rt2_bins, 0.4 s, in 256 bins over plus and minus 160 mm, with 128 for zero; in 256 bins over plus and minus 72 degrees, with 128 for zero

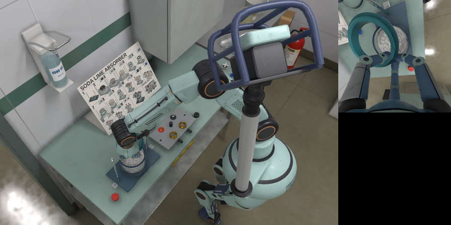R 335 398 171, 13 -13 -98, -69 70 -18, 9, tips 0 -19 147, 8 5 144, -8 5 145. Base. Camera -167 767 1283, 37 -47 -80, -78 -62 0

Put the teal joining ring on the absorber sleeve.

0 112 141 111 128 127 129 255 128 128 128 128 128 128 128 128 128 128 128 128
